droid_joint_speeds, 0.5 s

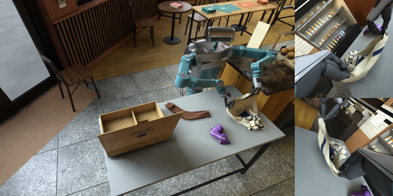R joints 110 41 -102 120 54 -51 57, 527 -68 113, 11 6 -99, 80 59 12, 0, tips 12 37 125, 19 50 125, 5 54 126. L joints 106 57 -87 130 57 -69 62, 513 168 160, 11 -4 -99, -95 30 -12, 0, tips 14 -38 125, 23 -48 125, 5 -50 126. Torso joints 198. Base. Camera 1227 -977 1162, -67 22 -70, 33 95 -2

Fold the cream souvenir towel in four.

[0.22, 0.17, 0.21, 0.24, -0.08, -0.18, 0.29, 1.00, 0.000, 0.000, 0.000, 0.001, 0.001, 0.001, 0.000, 0.000, 0.000, 0.08, 0.11, 0.16, 0.03, -0.02, 0.19, -0.14, 0.99, 0.000, 0.000, 0.000, 0.000, 0.000, 0.000, 0.000, 0.000, 0.000, -0.003, 0.000, 0.000, 0.000]
